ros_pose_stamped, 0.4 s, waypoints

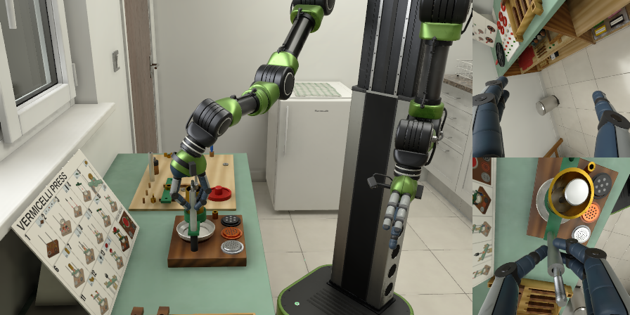R 736 -53 171, -5 1 -100, -94 34 5, 5, tips 0 -11 145, 12 11 145, -12 10 145. L 471 365 169, 67 24 -70, -66 -24 -71, 126, tips 0 75 145, 12 -74 147, -12 -74 147. Base. Camera 1292 732 683, -62 -69 -37, -74 67 1
right_pose: {position: {x: 0.7358, y: -0.0529, z: 0.1710}, orientation: {x: 0.575, y: -0.818, z: -0.018, w: 0.019}}
right_gripper: {position: 0.0045}
right_thumb: {thumb_x: 0.0000, thumb_y: -0.0113, thumb_z: 0.1445}
right_index: {index_x: 0.0115, index_y: 0.0109, index_z: 0.1451}
right_middle: {middle_x: -0.0115, middle_y: 0.0097, middle_z: 0.1450}
left_pose: {position: {x: 0.4709, y: 0.3648, z: 0.1685}, orientation: {x: -0.754, y: 0.530, z: -0.222, w: 0.317}}
left_gripper: {position: 0.1261}
left_thumb: {thumb_x: 0.0000, thumb_y: 0.0751, thumb_z: 0.1455}
left_index: {index_x: 0.0115, index_y: -0.0740, index_z: 0.1466}
left_middle: {middle_x: -0.0115, middle_y: -0.0739, middle_z: 0.1466}
base: {forward: 0.0000, left: 0.0000, turn_left: 0.000}

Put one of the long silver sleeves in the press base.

right_pose: {position: {x: 0.7352, y: -0.0536, z: 0.1603}, orientation: {x: 0.574, y: -0.818, z: -0.020, w: 0.022}}
right_gripper: {position: 0.0000}
right_thumb: {thumb_x: 0.0000, thumb_y: 0.0032, thumb_z: 0.1382}
right_index: {index_x: 0.0115, index_y: -0.0025, index_z: 0.1396}
right_middle: {middle_x: -0.0115, middle_y: -0.0031, middle_z: 0.1398}
left_pose: {position: {x: 0.4732, y: 0.3649, z: 0.1675}, orientation: {x: -0.754, y: 0.531, z: -0.221, w: 0.317}}
left_middle: {middle_x: -0.0115, middle_y: -0.0744, middle_z: 0.1468}
base: {forward: 0.0000, left: 0.0000, turn_left: 0.001}
